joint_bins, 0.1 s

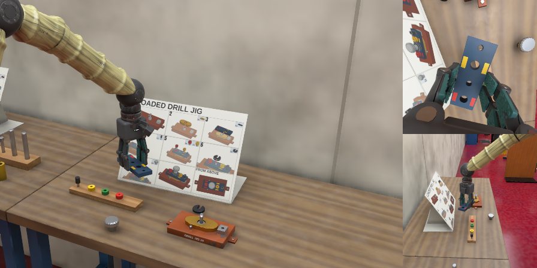R joints 149 7 -27 101 11 -49 -78, 688 -514 144, 1 0 -100, -69 73 -1, 50. Torso joints 550. Base. Camera -684 -875 875, 91 9 -41, 11 -99 2

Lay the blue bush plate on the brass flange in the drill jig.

131 135 125 129 121 129 118 92 128 128 128 128
